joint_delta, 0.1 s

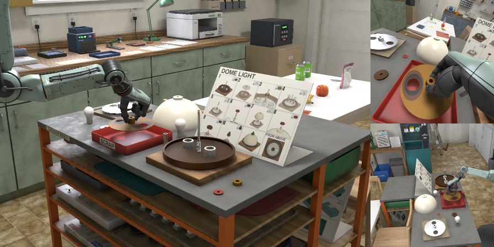R joints -1 -8 106 29 -68 -15, 489 136 96, -11 32 -94, 95 32 0, 10, tips 20 36 148, 21 77 149, 8 53 76, -14 51 68. Torso joints 836. Base. Camera 148 -1456 606, 32 90 -31, 94 -33 -1

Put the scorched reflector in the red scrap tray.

R499498478504521488490t503518495i502483495m500501500r500501499 B500500500
